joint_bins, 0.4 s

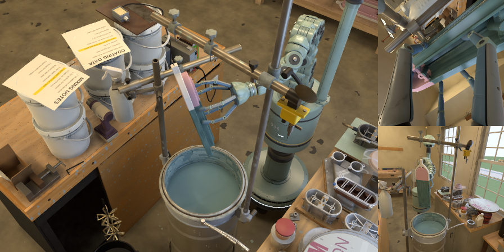R joints -10 1 0 30 -109 16 36, 624 -137 404, 82 -54 -16, 55 83 1, 115, tips 0 -65 198, 84 -27 192, 37 51 196, -37 51 196, -84 -27 192. Torso joints 121. Camera 1443 519 1525, -49 -42 -76, -64 77 -2

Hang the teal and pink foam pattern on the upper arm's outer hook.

142 124 130 137 58 139 186 141 128 127 128 128 128 128 128 128 128 128 128 128 128 128 128 128
